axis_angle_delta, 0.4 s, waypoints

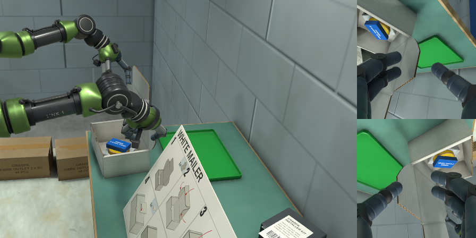R 508 -139 1000, 23 56 -80, -87 48 8, 38, tips 0 -28 145, 12 28 147, -12 28 147. L 560 225 1004, 20 -63 -75, 88 45 -14, 40, tips 0 29 145, 12 -28 146, -12 -28 147. Base. Camera 154 -1060 1585, 39 79 -47, 91 -42 6

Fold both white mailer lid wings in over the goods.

right position: 3.7 -2.0 1.4; rotation: 0.77 -0.30 -0.57 9.6; gripper: 4.0; thumb: 0.0 -0.1 0.0; index: 0.0 0.0 0.0; middle: 0.0 0.1 0.0
left position: 1.3 0.3 1.0; rotation: -0.51 -0.85 -0.08 4.2; gripper: 4.0; thumb: 0.0 0.0 0.0; index: 0.0 0.0 0.0; middle: 0.0 0.0 0.0
base: 0.0 0.0 0.0
